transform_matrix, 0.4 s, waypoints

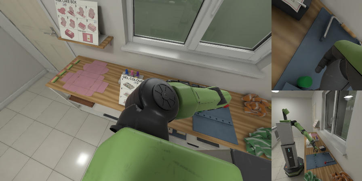R -383 -547 838, -14 28 -95, -13 -96 -26, 24, tips 15 19 125, 15 74 125, 6 43 74, -10 40 66. Base. Head -72 56. Camera 76 -68 1563, 17 -53 -83, -95 -31 0
matrix: 0.981 -0.133 -0.141 -0.383 -0.090 -0.957 0.275 -0.547 -0.172 -0.258 -0.951 0.838; gripper: 0.024; thumb: 0.015 0.019 0.125; index: 0.015 0.074 0.125; middle: 0.006 0.043 0.074; ring: -0.010 0.040 0.066
base: 0.000 0.000 0.000
head: -1.256 0.977

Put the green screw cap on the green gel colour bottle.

matrix: 0.897 -0.225 -0.381 -0.389 -0.173 -0.971 0.165 -0.547 -0.407 -0.082 -0.910 0.786
base: 0.000 0.000 -0.001
